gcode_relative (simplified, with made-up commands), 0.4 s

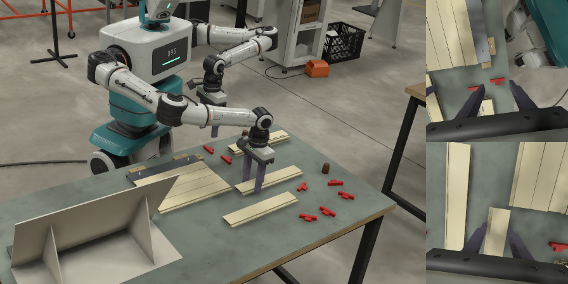R 544 -42 18, 0 0 -100, -93 38 0, 55. L 289 62 97, 0 0 -100, -92 38 0, 68. Base. Camera 1138 -1344 1006, -44 74 -50, 84 54 8

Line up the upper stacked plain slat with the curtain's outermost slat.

T1 G91 G1 X-8.7 Y-19.9 Z-3.4 A0.0 B0.0 C0.0 S43.7
